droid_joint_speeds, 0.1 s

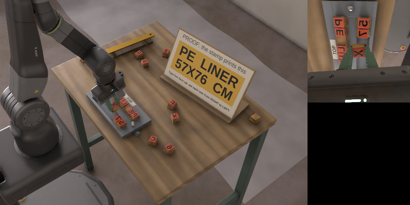R joints -2 20 128 0 25 86, 339 -58 75, 12 0 -99, -99 -11 -12, 26. Torso joints 429. Base. Camera -72 -870 1114, 39 53 -75, 81 -59 0

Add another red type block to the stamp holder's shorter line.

[-0.03, 0.10, 0.10, -0.05, -0.23, 0.35, 0.88, 0.000, 0.000, 0.000, 0.00]
